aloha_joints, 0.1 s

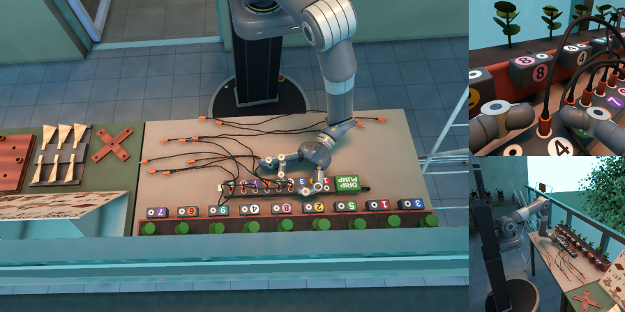R joints -11 69 14 106 98 -106 112, 663 -12 59, 66 -72 -21, -74 -67 0, 23, tips 0 -24 158, 30 120 161, 0 22 160, -30 121 161. Torso joints 741. Base. Camera 961 -172 1009, -42 0 -91, 13 99 -7
[-0.193, 1.199, 0.246, 1.842, 1.712, -1.842, 1.953, 0.15, 0.000, -0.024, 0.158, 0.030, 0.120, 0.161, 0.000, 0.022, 0.160, -0.030, 0.121, 0.161, 0.741, 0.000, 0.000, 0.000]

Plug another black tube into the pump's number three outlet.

[-0.198, 1.196, 0.246, 1.843, 1.719, -1.844, 1.954, 0.15, 0.000, -0.024, 0.158, 0.030, 0.124, 0.157, 0.000, 0.023, 0.160, -0.030, 0.124, 0.157, 0.741, 0.000, 0.000, 0.000]
